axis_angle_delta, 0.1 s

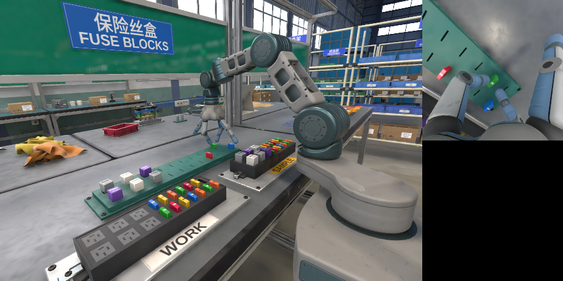R 632 -168 67, 0 0 -100, -6 -100 0, 24, tips 0 -22 157, 124 0 138, 0 22 157, -124 0 138. Base. Camera 69 504 326, 62 -73 -29, -77 -64 -4

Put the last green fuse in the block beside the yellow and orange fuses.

position: 0.1 0.1 -0.1; gripper: 1.7; thumb: 0.0 0.5 0.0; index: 0.0 0.0 0.0; middle: 0.0 -0.5 0.0; ring: 0.0 0.0 0.0
base: 0.0 0.0 0.0
